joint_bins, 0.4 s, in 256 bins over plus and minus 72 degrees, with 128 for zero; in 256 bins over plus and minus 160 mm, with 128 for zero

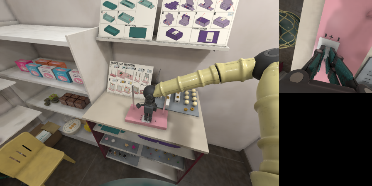R joints 111 28 56 116 97 61 1, 630 -32 51, 1 1 -100, 98 -19 0, 13. Torso joints 676. Base. Camera 136 4 675, 78 4 -63, 5 -100 0

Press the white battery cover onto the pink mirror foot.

128 128 128 128 128 128 128 59 128 128 128 128
